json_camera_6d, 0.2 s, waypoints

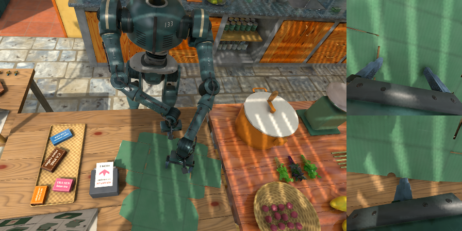R -23 106 1157, -11 52 85, -98 9 -18, 0. L 26 275 1049, -14 68 72, -98 -20 0, 110. Base. Camera 1023, 12 -57 -81
{"right": {"position": [-0.023, 0.106, 1.157], "rotation": [0.174, 0.850, -0.496, -0.979, 0.094, -0.183], "gripper": 0.000}, "left": {"position": [0.026, 0.275, 1.049], "rotation": [-0.140, 0.706, -0.694, -0.980, -0.199, -0.005], "gripper": 0.110}, "base": [0.000, 0.000, 0.000]}

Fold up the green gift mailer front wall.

{"right": {"position": [-0.022, 0.105, 1.141], "rotation": [0.174, 0.843, -0.509, -0.979, 0.091, -0.184], "gripper": 0.000}, "left": {"position": [0.024, 0.277, 1.061], "rotation": [-0.145, 0.717, -0.682, -0.979, -0.205, -0.008], "gripper": 0.110}, "base": [0.000, 0.000, 0.000]}
